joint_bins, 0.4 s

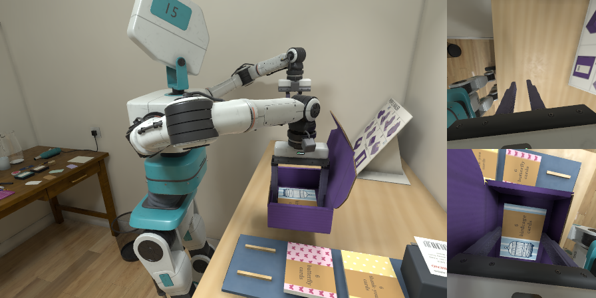R joints 119 47 -114 99 -71 85 -38, 469 -246 108, 0 1 -100, -100 8 0, 109. L joints 116 41 -93 83 -72 106 -46, 491 245 221, -1 0 -100, 100 0 -1, 29. Torso joints 390. Base. Camera 383 -880 498, -17 92 -35, 99 16 -4

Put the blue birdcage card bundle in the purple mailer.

131 158 120 109 120 138 88 223 128 128 128 128 128 128 128 58 129 128 128 128
